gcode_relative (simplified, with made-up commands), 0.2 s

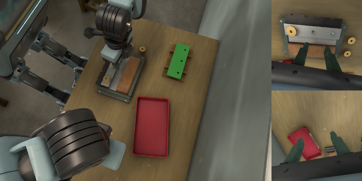R 518 -287 201, 0 0 -100, -100 0 0, 66. L 435 6 84, -1 0 -100, 14 99 0, 39. Base. Camera 597 -279 663, -12 32 -94, 94 33 0

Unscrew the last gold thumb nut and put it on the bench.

T2 G91 G1 X-12.0 Y-30.5 Z-1.7 A-0.3 B0.3 C-22.7 S39.1
